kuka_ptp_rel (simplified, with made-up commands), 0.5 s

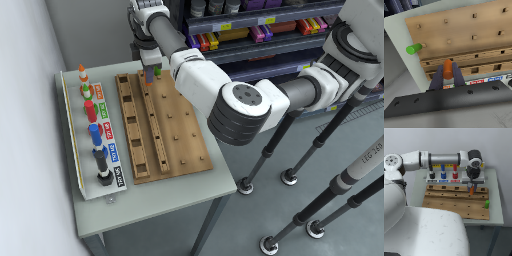R joints -25 104 91 107 77 85 96, 659 -235 104, 0 1 -100, -5 100 1, 21. Torso joints 635. Base. Camera 787 392 776, -25 -52 -82, -95 28 11

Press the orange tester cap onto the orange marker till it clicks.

PTP_REL {A1 9.82, A2 1.73, A3 -0.86, A4 -25.48, A5 -2.10, A6 7.17, A7 14.68}
GRIP(11.3)
